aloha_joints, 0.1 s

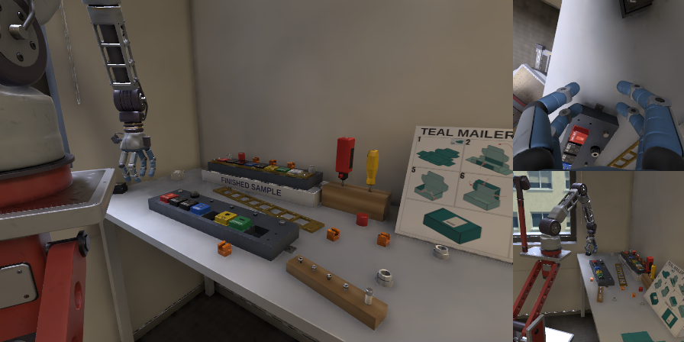R joints 18 46 112 0 22 18, 706 -159 95, 0 0 -100, 80 -60 -1, 54, tips 18 -35 147, 18 35 147, -18 35 146, -18 -34 146. Torso joints 513. Camera -221 -188 324, 88 -39 -25, -41 -91 -1
[0.319, 0.799, 1.960, 0.004, 0.387, 0.317, 0.43, 0.018, -0.035, 0.147, 0.018, 0.035, 0.147, -0.018, 0.035, 0.146, -0.018, -0.034, 0.146, 0.513]

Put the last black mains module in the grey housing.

[0.235, 0.854, 1.822, 0.008, 0.463, 0.283, 0.42, 0.018, -0.034, 0.146, 0.018, 0.035, 0.147, -0.018, 0.035, 0.146, -0.018, -0.035, 0.146, 0.513]
